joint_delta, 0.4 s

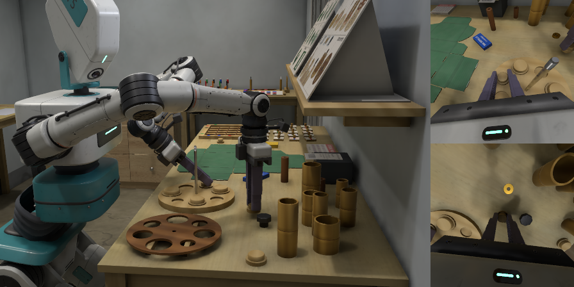R joints 115 17 -121 68 -58 80 22, 559 -127 35, 0 0 -100, 34 -94 0, 26. L joints 115 5 -107 126 -107 99 139, 413 56 39, 67 25 -70, 34 -94 0, 30. Torso joints 192. Base. Camera 579 -1248 458, -10 97 -23, 99 10 -2

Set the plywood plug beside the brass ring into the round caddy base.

R557464513572559535587489 L500505504499504496491515 T499 B500500500
